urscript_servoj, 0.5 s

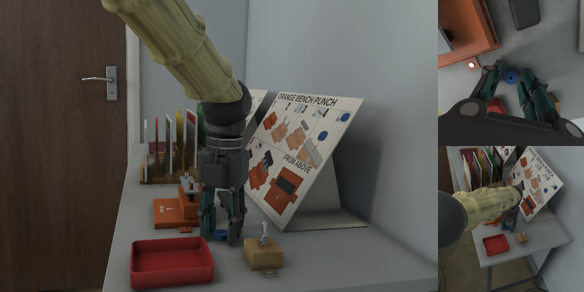R joints 127 22 42 100 -56 -57 -8, 754 -80 23, 0 1 -100, 88 -48 0, 40. Torso joints 414. Camera 673 -664 287, 12 98 -18, 99 -11 3
servoj([2.2116, 0.3903, 0.7338, 1.7486, -0.9843, -1.0016, -0.1465])
rq_move(164)
set_torso([0.414])

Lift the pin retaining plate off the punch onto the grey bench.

servoj([2.2693, 0.4176, 0.8075, 1.7354, -0.9470, -1.1163, -0.3203])
set_torso([0.413])
